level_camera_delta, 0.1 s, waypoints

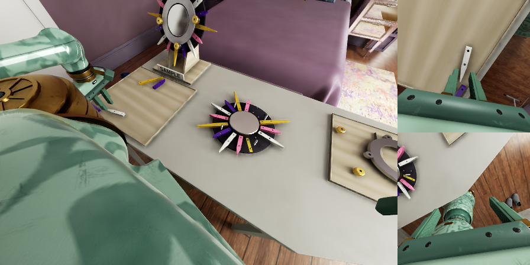R 281 199 -25, 0 100 0, 67 0 -74, 110. L -356 400 389, 0 100 0, -31 0 -95, 24. Base. Head 48 57. Camera 454, 0 84 54, 100 0 0

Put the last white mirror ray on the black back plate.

R499500500 L505510500500500500500 B501500500 E497500
